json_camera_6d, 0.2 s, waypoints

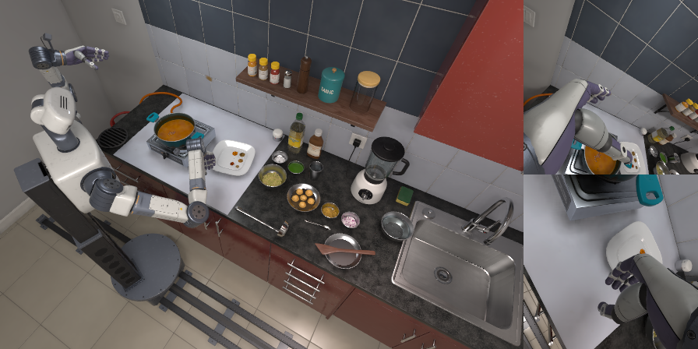R -289 -24 1600, 14 83 54, 0 -55 84, 31, tips 15 24 125, 21 70 125, 4 70 125, -13 71 122, -28 72 109. L -717 -510 1375, 92 30 27, -7 78 -63, 96, tips 15 12 123, 21 -106 124, 4 -106 125, -13 -107 122, -28 -104 102. Base. Camera 2275, 1 -60 -80
{"right": {"position": [-0.289, -0.024, 1.600], "rotation": [-0.990, 0.118, 0.079, 0.001, -0.548, 0.836], "gripper": 0.031, "thumb": [0.015, 0.024, 0.125], "index": [0.021, 0.070, 0.125], "middle": [0.004, 0.070, 0.125], "ring": [-0.013, 0.071, 0.122], "little": [-0.028, 0.072, 0.109]}, "left": {"position": [-0.717, -0.510, 1.375], "rotation": [0.396, -0.558, -0.730, -0.066, 0.775, -0.628], "gripper": 0.096, "thumb": [0.015, 0.012, 0.123], "index": [0.021, -0.106, 0.124], "middle": [0.004, -0.106, 0.125], "ring": [-0.013, -0.107, 0.122], "little": [-0.028, -0.104, 0.102]}, "base": [0.000, 0.000, 0.000]}

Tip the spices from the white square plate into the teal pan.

{"right": {"position": [-0.265, -0.016, 1.599], "rotation": [-0.734, 0.659, -0.164, -0.475, -0.326, 0.817], "gripper": 0.031, "thumb": [0.015, 0.024, 0.124], "index": [0.021, 0.070, 0.126], "middle": [0.004, 0.070, 0.125], "ring": [-0.013, 0.071, 0.122], "little": [-0.028, 0.072, 0.109]}, "left": {"position": [-0.718, -0.510, 1.375], "rotation": [0.391, -0.559, -0.731, -0.078, 0.771, -0.632], "gripper": 0.096, "thumb": [0.015, 0.012, 0.123], "index": [0.021, -0.106, 0.124], "middle": [0.004, -0.106, 0.125], "ring": [-0.013, -0.107, 0.122], "little": [-0.028, -0.104, 0.102]}, "base": [0.000, 0.000, 0.000]}
